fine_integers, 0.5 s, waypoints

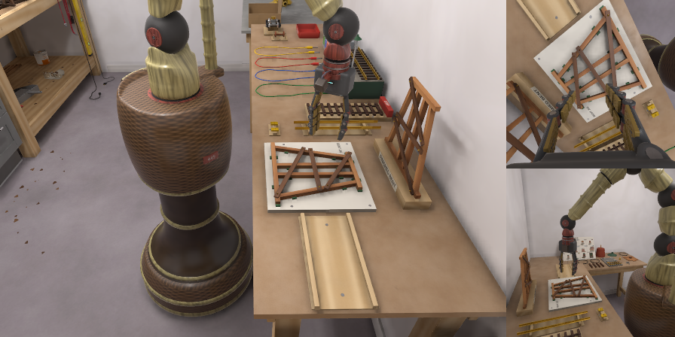R 516 190 154, 1 1 -100, -96 -29 -2, 65. Camera 1008 -526 690, -58 52 -63, 67 74 -1
51626,19002,15356,-25109,18646,-127,6502

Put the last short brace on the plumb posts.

49679,18329,16356,-25171,18699,19,13168
